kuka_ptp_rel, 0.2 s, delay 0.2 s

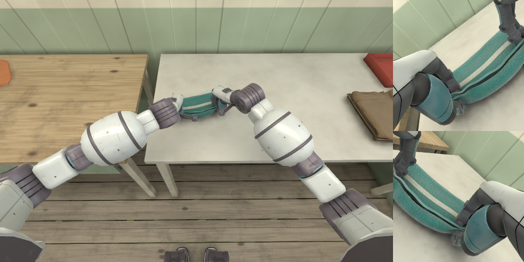R joints 33 29 -33 104 25 -59 15, 684 -101 32, 13 6 -99, 90 40 14, 5, tips 22 49 151, 28 74 154, 6 74 154. L joints 44 37 -59 111 5 -73 64, 644 84 30, 15 1 -99, -99 0 -15, 3, tips 23 -50 151, 27 -74 154, 6 -73 153. Torso joints 541. Base. Head 0 58. Camera 133 0 705, 53 0 -85, 0 -100 0

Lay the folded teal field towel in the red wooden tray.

R: PTP_REL {A1 1.50, A2 0.25, A3 0.57, A4 0.61, A5 1.40, A6 -0.88, A7 -0.32}
R: GRIP(0.0)
L: PTP_REL {A1 1.62, A2 0.06, A3 0.30, A4 1.01, A5 0.71, A6 -1.51, A7 0.06}
L: GRIP(0.0)
L: SET_thumb({thumb_x -0.5, thumb_y -1.0, thumb_z 0.1})
